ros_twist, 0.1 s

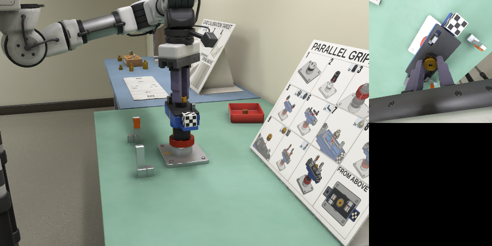R 541 -360 150, 0 0 -100, -81 -59 0, 25. Base. Camera 179 -1156 367, 40 86 -31, 90 -43 -2

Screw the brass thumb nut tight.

twist: {linear: {x: -0.003, y: -0.005, z: 0.009}, angular: {x: 0.00, y: 0.00, z: -1.75}}
gripper: {position: 0.040}
cmd_vel: {linear: {x: 0.000, y: 0.000}, angular: {z: 0.00}}
